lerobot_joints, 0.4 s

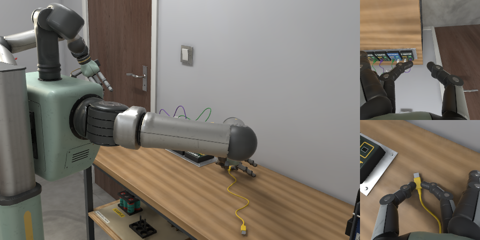R joints 82 62 -94 100 -40 -14 -172, 671 -283 797, 60 25 -76, 39 -92 1, 8, tips 0 -17 144, 23 98 133, 0 8 145, -23 98 133. L joints 146 69 -121 113 -79 16 25, 529 360 1039, 41 -15 -90, 34 94 0, 29, tips 0 24 145, 23 -102 129, 0 -23 146, -23 -99 132. Torso joints 602. Base. Camera -530 -946 1427, 75 59 -30, 62 -78 4
{"right_j1.pos": 82.1, "right_j2.pos": 61.7, "right_j3.pos": -94.2, "right_j4.pos": 100.1, "right_j5.pos": -39.6, "right_j6.pos": -14.5, "right_j7.pos": -172.1, "right_grip.pos": 6, "right_thumb_x.pos": 0.0, "right_thumb_y.pos": -17.1, "right_thumb_z.pos": 144.1, "right_index_x.pos": 23.0, "right_index_y.pos": 98.2, "right_index_z.pos": 132.8, "right_middle_x.pos": 0.0, "right_middle_y.pos": 8.5, "right_middle_z.pos": 145.2, "right_ring_x.pos": -23.0, "right_ring_y.pos": 98.2, "right_ring_z.pos": 132.7, "left_j1.pos": 146.3, "left_j2.pos": 68.6, "left_j3.pos": -120.6, "left_j4.pos": 113.1, "left_j5.pos": -79.3, "left_j6.pos": 16.2, "left_j7.pos": 24.9, "left_grip.pos": 23, "left_thumb_x.pos": 0.0, "left_thumb_y.pos": 24.2, "left_thumb_z.pos": 144.8, "left_index_x.pos": 23.0, "left_index_y.pos": -102.2, "left_index_z.pos": 129.3, "left_middle_x.pos": 0.0, "left_middle_y.pos": -22.8, "left_middle_z.pos": 146.4, "left_ring_x.pos": -23.0, "left_ring_y.pos": -99.5, "left_ring_z.pos": 131.9, "t1.pos": 602.0, "forward.pos": 0.0, "left.pos": 0.0, "turn_left.pos": 0.0}

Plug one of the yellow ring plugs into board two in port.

{"right_j1.pos": 85.2, "right_j2.pos": 63.9, "right_j3.pos": -91.7, "right_j4.pos": 106.7, "right_j5.pos": -45.8, "right_j6.pos": -16.5, "right_j7.pos": -164.2, "right_grip.pos": 0, "right_thumb_x.pos": 0.0, "right_thumb_y.pos": 15.0, "right_thumb_z.pos": 126.2, "right_index_x.pos": 23.0, "right_index_y.pos": 88.4, "right_index_z.pos": 140.2, "right_middle_x.pos": 0.0, "right_middle_y.pos": -33.7, "right_middle_z.pos": 113.3, "right_ring_x.pos": -23.0, "right_ring_y.pos": 87.8, "right_ring_z.pos": 140.1, "left_j1.pos": 146.4, "left_j2.pos": 68.8, "left_j3.pos": -120.5, "left_j4.pos": 113.3, "left_j5.pos": -79.4, "left_j6.pos": 16.2, "left_j7.pos": 24.9, "left_grip.pos": 24, "left_thumb_x.pos": 0.0, "left_thumb_y.pos": 23.9, "left_thumb_z.pos": 144.9, "left_index_x.pos": 23.0, "left_index_y.pos": -101.4, "left_index_z.pos": 129.8, "left_middle_x.pos": 0.0, "left_middle_y.pos": -22.5, "left_middle_z.pos": 146.7, "left_ring_x.pos": -23.0, "left_ring_y.pos": -103.4, "left_ring_z.pos": 128.0, "t1.pos": 602.0, "forward.pos": -0.1, "left.pos": 0.0, "turn_left.pos": 0.0}
